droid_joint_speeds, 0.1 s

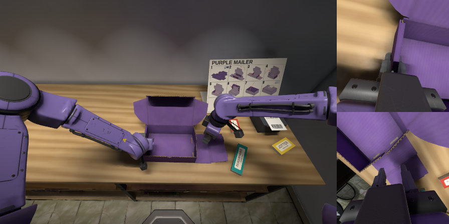R joints 123 43 42 114 -55 -63 13, 451 -173 102, 0 11 -99, 86 -50 -5, 38. L joints 114 21 36 122 -120 -58 136, 466 111 24, 52 -2 -86, -2 -100 0, 13. Torso joints 752. Base. Head 0 50. Camera 125 -1 664, 64 0 -76, 0 -100 0

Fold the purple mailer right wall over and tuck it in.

[0.46, 0.16, -0.71, 0.09, -0.14, 0.19, 1.35, 0.77, 0.01, 0.00, 0.00, 0.02, -0.01, -0.01, 0.01, 0.96, 0.000, 0.000, 0.000, 0.00, 0.00, 0.00]
